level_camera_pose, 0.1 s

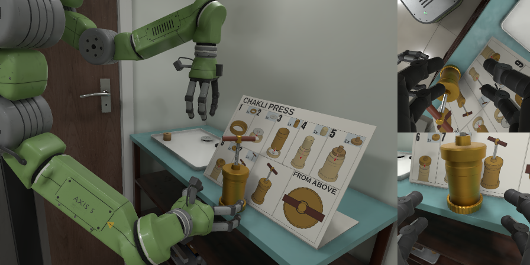R 64 361 594, 55 18 82, 83 0 -55, 96, tips 19 -56 146, 18 56 147, -18 56 146, -18 -56 147. L 19 173 755, 0 100 0, 39 0 92, 46, tips 18 31 147, 18 -31 147, -18 -31 146, -18 31 147. Base. Camera 411, 2 29 96, 100 -5 0
R516590399555518582583500445096t500500500i500500500m500500500r500500500 L505543439500600500539500592046t500500500i500500500m500500500r500500500 B500500500

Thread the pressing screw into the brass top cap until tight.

R513587395554517582583500445096t500501500i500501500 Lm500500499r500501500
